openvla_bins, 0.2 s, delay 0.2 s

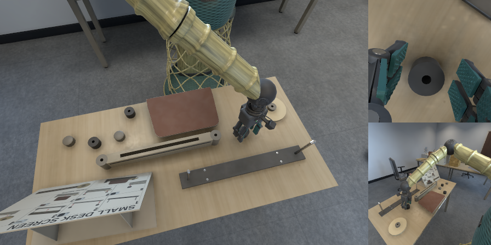R 251 38 786, 6 56 82, -89 40 -21, 64. Base. Camera 1507, -1 -46 -89

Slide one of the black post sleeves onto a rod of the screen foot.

127 124 127 104 139 123 145 128 128 128
